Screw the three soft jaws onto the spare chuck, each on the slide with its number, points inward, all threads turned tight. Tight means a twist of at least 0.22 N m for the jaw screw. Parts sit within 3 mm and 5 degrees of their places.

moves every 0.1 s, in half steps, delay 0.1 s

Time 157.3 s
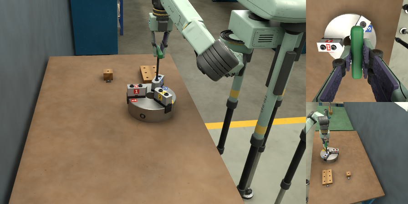C533 R510617519500600500600500507017e550588445

R499500498500624500500e500502500
R498500499498622499500e500498500
R500500500498622501500e498500501
R500500500499622502500e500498500
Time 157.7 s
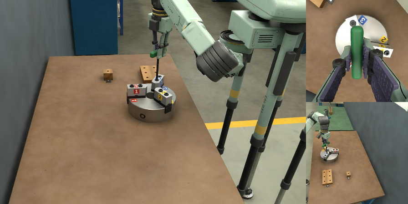C533 R510617519501600500568500427017e550589445

R498500499499622502500e502498501
R498500499499624502500e504494501
R498500501499626502500e500500500
R498500501499624502500e487510502
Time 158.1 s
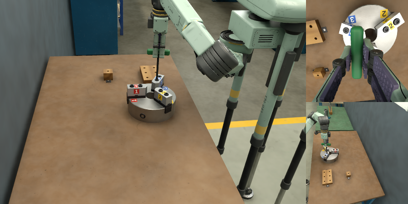C533 R510617519500600500488500401017e550589445

R499498502499616502500e481520501
R500492500499568502500
R500486500500506500500
R500488500500446500500e535458502
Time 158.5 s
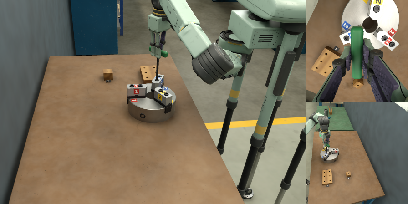C533 R510616519500600500432500426017e547591445

R500496500500406500500e549446502
R501498498499386502500
R500498500501382502500e544456507
R500500500502382501500e528476504
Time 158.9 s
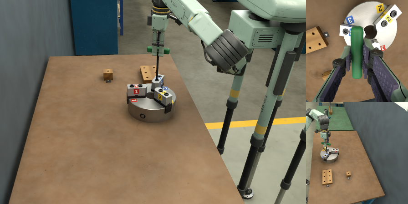C533 R510615519500600499492499400017e555581446

R500500500502382501500e504498499
R501500498500382500500e501502498
R502500501500382500500e502498501
R502500501500384500500e500500500
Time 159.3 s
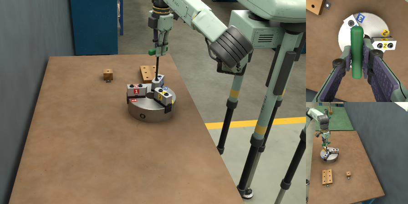C533 R510615519500600500569500428017e558578446

R502498501502382501500e498502499
R500498500502384501500e504498499
R500500500500382500500e500500500
R500500500500384500500e498502501
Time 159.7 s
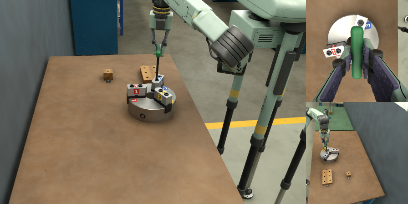C533 R510615519500600500600500505017e559578446

R499500502500384500500e500500500
R500498500500384500500e500500500
R500498500500382500500e498500499
R500500500500380500500e500500500
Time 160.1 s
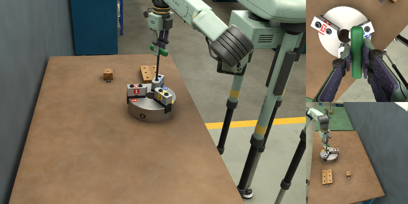C533 R510615519500600500564500577017e559578447

R499500502500382500500e500500500
R499500502500382500500e498502499
R500498500500382500500e498500499
R500500500500384500500e500500500
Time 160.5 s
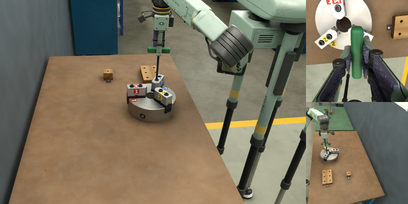C533 R510615519500600500484500599017e558578447

R500500500500382500500e498502499
R500500500500382500500e498502499
R498498499500388500500e504494501
R500500500500412500500e504496501
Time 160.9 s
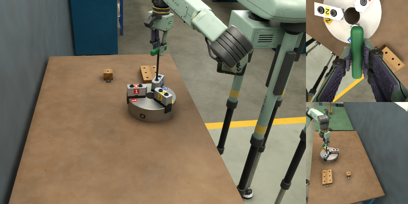C533 R510615519500600500416500554017e558578447

R500500500500444500500e492508498
R500508500500472500500
R500512500500490500500e493512496
R500510500
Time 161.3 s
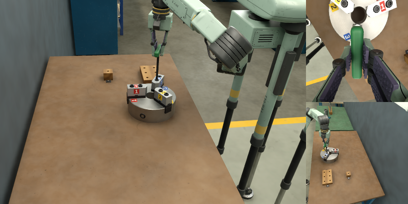C533 R510616519500600500402500520017e558579446

R500504500
hold
hold
R500500500500550500500
R500500500500598500500
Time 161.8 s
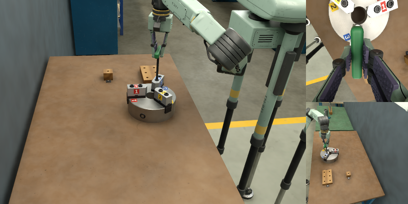C533 R510617519500600500402500520017e557580446

R500500500500622500500e454550495
R500500500500620500500e482520499
R502500501500622500500e498504499
R502500501500626500500e502500499
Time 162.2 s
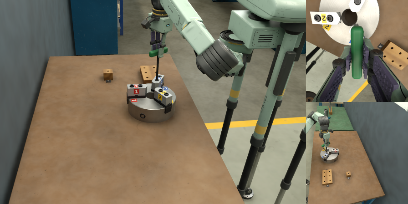C533 R510617519500600500443500582017e550588445

R500500500500626500500e501502498
R500500500500624500500e502498499
R501500498500622500500e502498499
R501500498500622500500e501502498
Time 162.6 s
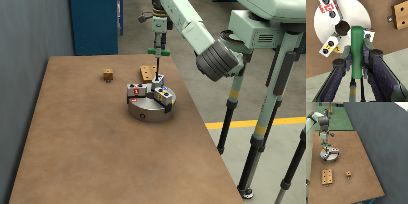C533 R510617519500600500529500596017e550588445

R501500498500622500500e502500501
R500500500500622500500e502498501
R498500499499622502500e504494501
R498500499499624502500e502498501
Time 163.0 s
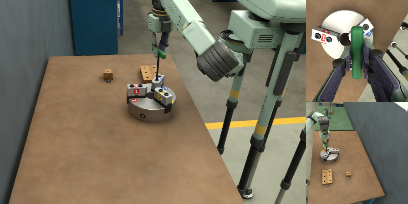C533 R510617519500600500592500539017e550588444

R498500499499626502500e498504499
R498500499500626500500e500500500
R498500499500624500500e500498500
R500500500499624502500e498502501
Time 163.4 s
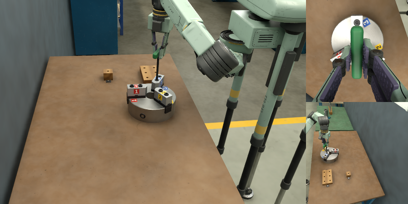C533 R510617519500600500588500453017e550588444

R500500500499622502500e500500500
R498500499498624501500e499498502
R498500499498624501500e496502501
R498500499499624502500e493506502
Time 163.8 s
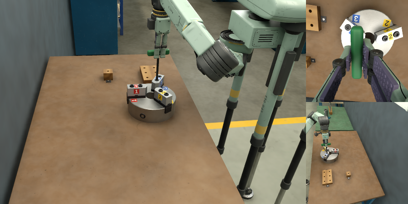C533 R510617519500600500519500402017e550589444

R499500502500624500500e494506500
R499498502499616502500e479520502
R500492500499566502500
R498486499500506500500
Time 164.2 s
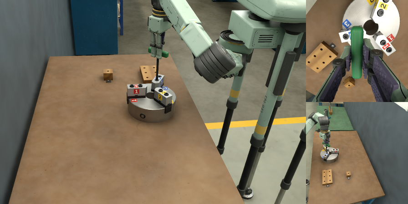C533 R510617519500600500437500422017e547591445

R500488500500444500500e535458502
R502496501499406502500e553442503
R502500499500386500500
R501500498502384501500e550450508
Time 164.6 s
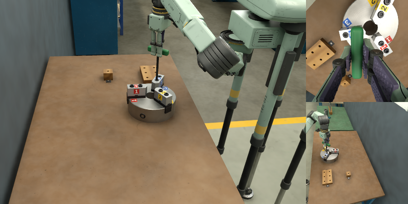C533 R510615519500600499461499408017e552585445

R501500498502382501500e532470505
R500498500502384501500e508494500
R500498500502384501500e500502500
R500500500500382500500e502500501
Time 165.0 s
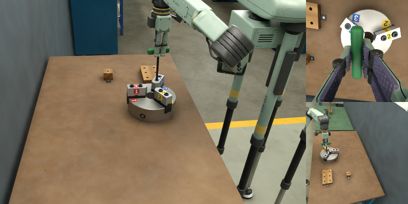C533 R510615519500600500542500409017e559578446

R502500501500384500500e500500500
R502498501500382500500e498502499
R500500500500382500500e498500499
R500500500500382500500e500500500
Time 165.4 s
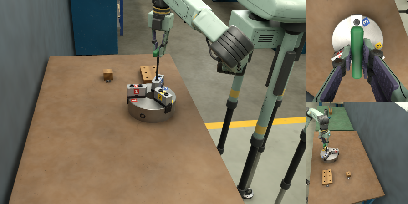C533 R510615519500600500596500471017e559578446

R499500502500382500500e499502498
R501498502500382500500e498502499
R500498500500382500500e500500500
R500500500500380500500e498502499
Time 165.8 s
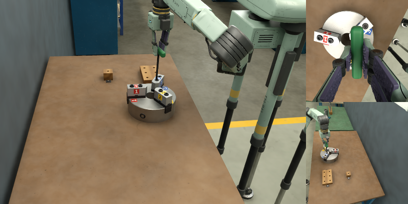C533 R510615519500600500586500552017e558578447

R500500500500382500500e498502499
R500500500500384500500e500500500
R499500502499382502500e498502499
R499498502499382502500e498500499
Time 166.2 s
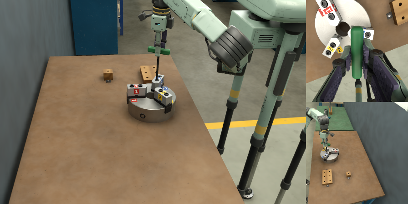C533 R510615519500600500517500598017e558578447

R500500500500382500500e502498501
R500500500500384500500e498502499
R500500500500382500500e498502499
R498498499500386500500e504494501
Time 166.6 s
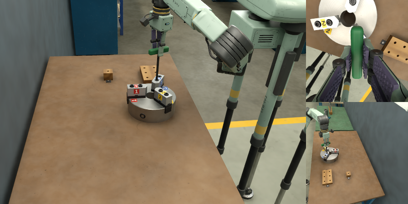C533 R510615519500600500438500579017e558578447

R498498499500412500500e506492502
R500500500500442500500
R500508500500472500500
R500514500500490500500
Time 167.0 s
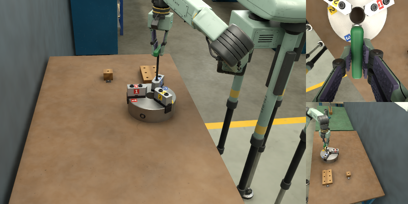C533 R510615519500600500404500526017e559577447

hold
hold
R500500500
hold
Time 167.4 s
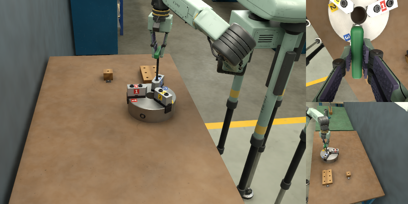C533 R510617519500600500402500522017e560576447

R500500500500508500500
R500500500500548500500
R500500500500594500500e444562485
R500500500500618500500
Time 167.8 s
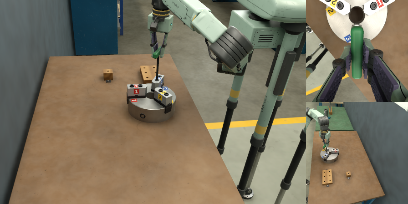C533 R510617519500600500410500544017e558579446

R500500500500620500500e464542494
R500500500500622500500e490514497
R502500501500622500500e501504498
R502500499500622500500e502502499
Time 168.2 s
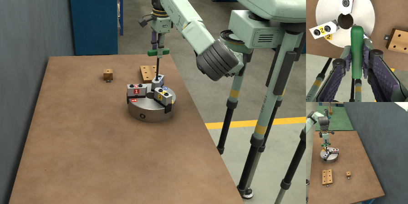C533 R510617519500600500474500597017e550588445

R501500498500624500500e504498499
R501500498500624500500e502500499
R500500500498620499500e498500499
R500500500498622499500e502496501
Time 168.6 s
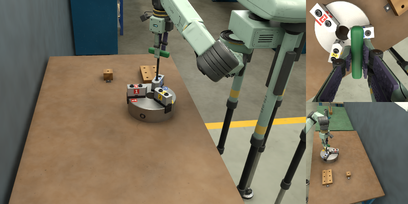C533 R510617519500600500558500582017e550589444

R501500498498624499500e502496501
R499500498500624500500e502500499
R499500498500622500500e505498497
R498500499499622502500e502496501
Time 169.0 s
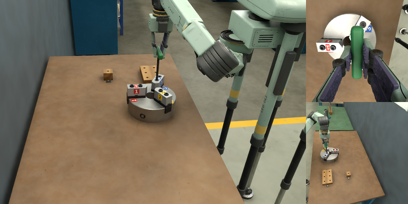C533 R510617519500600500600500508017e550589444

R498500499498624501500e498500499
R498500499498620501500e502496501
R498500499500624500500e504496501
R500500500500620500500e500500500
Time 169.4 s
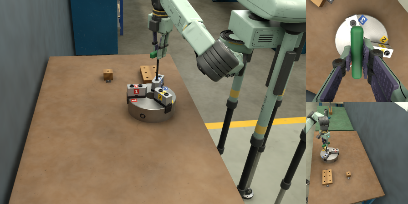C533 R510617519500600500569500428017e550588444

R500500500499622502500e494506500
R500500500498622501500e500498500
R498500499498622499500e500498500
R498500499498622499500e491506502
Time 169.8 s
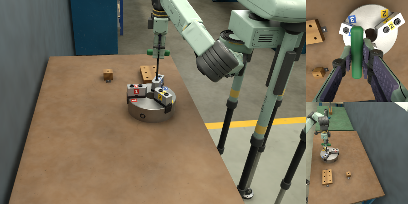C533 R510617519500600500489500401017e550589444

R498498499500612500500e472528502
R499492502499564502500
R500486500499504502500
R500488500499446502500
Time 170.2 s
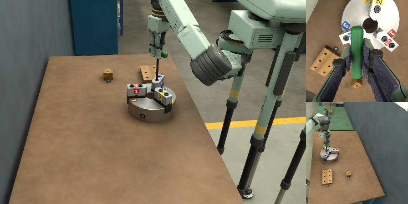C533 R510617519500600500434500425017e546592445

R500494500500404500500e556440502
R502500499500384500500e559438505
R502500499502384501500e550450507
R500500500502382501500e532470505
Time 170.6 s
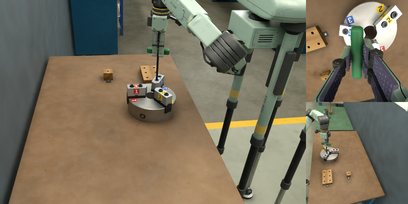C533 R510616519500600499495499400017e555582446

R500498500502384501500e516486503
R500500500500382500500e502500501
R502500501500384500500e498502499
R500500500500384500500e498502499
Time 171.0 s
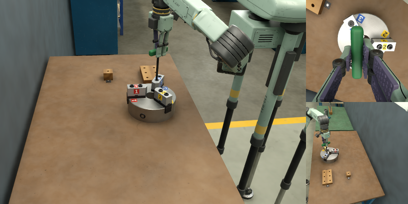C533 R510616519500600500571500429017e559578446

R500498500500382500500e501500498
R502500501500382500500e498502499
R502500501500382500500e498502499
R500500500500382500500e500500500
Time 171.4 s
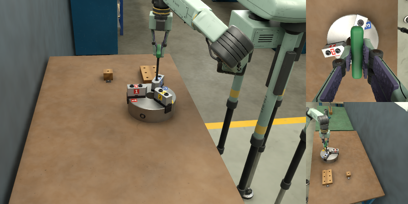C533 R510616519500600500600500506017e559578446

R499498502500382500500e498502499
R499498502499382502500e498502499
R499500502499384502500e500500500
R500500500500384500500e498502499
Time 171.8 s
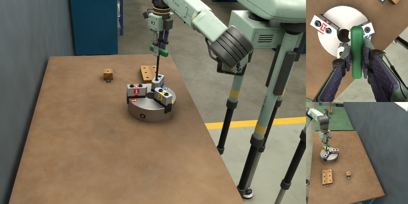C533 R510615519500600500562500579017e558578447

R500500500500382500500e498502499
R500498500500380500500e502498501
R499498502500380500500e496502499
R499500502500380500500e496502499
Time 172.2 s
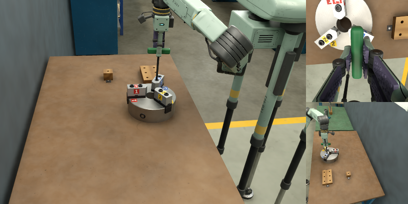C533 R510615519500600500482500598017e558578447

R498500499500382500500e502496501
R500500500500384500500e504496501
R500498500500388500500e497506497
R500500500500414500500e498502499
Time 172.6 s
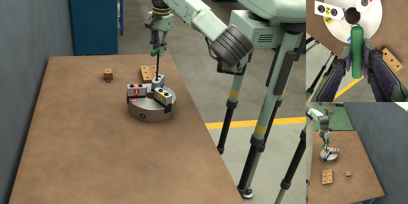C533 R510615519500600500415500552017e558578447

R498500499500442500500
R500508500500474500500
R500512500500490500500
R501510498
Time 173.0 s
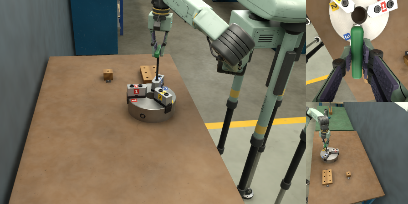C533 R510616519500600500402500519017e559577447

R500504500
hold
hold
R500500500500550500500
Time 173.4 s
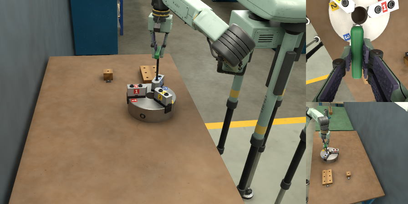C533 R510617519500600500402500518017e560577447

R500500500500598500500e444564485
R500500500500620500500e443566487
R500500500500622500500e466540494
R502500501500622500500e484520497
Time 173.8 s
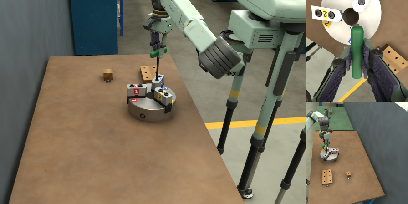C533 R510617519500600500434500575017e551586445

R502500501500626500500e501504496
R501500498500626500500e502500499
R501500498500624500500e501504498
R501500498500622500500e500502500
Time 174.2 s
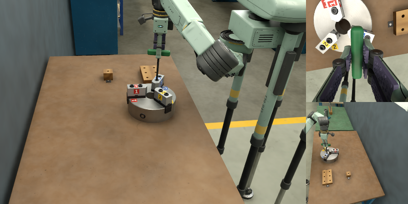C533 R510617519500600500516500599017e550588445

R500500500500622500500e502498501
R500500500500624500500e500500500
R500500500500624500500e500500500
R499500498500624500500e502500499
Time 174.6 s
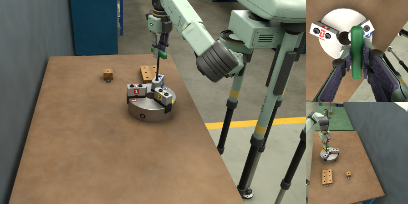C533 R510617519500600500587500550017e550589444

R499500498500622500500e504496499
R498500499499624502500e504496499
R498500499498624501500e502496501
R498500499498626501500e499498502
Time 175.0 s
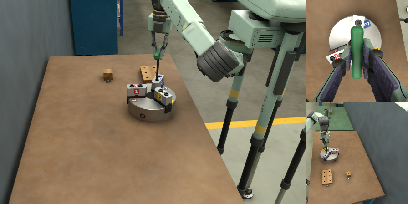C533 R510618519500600500594500466017e550589444

R498500499500626500500e502498501
R498500499500624500500e502498499
R500500500499622502500e500500500
R500500500499622502500e502498501
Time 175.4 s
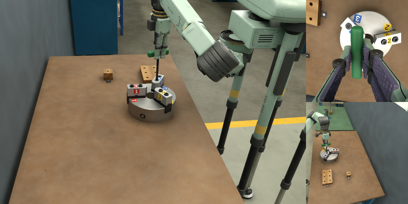C533 R510618519500600500532500405017e550589444

R498500501498618501500e498498501
R498500501498590501500e502496499
R500500500499560502500e498504499
R500500500500542500500
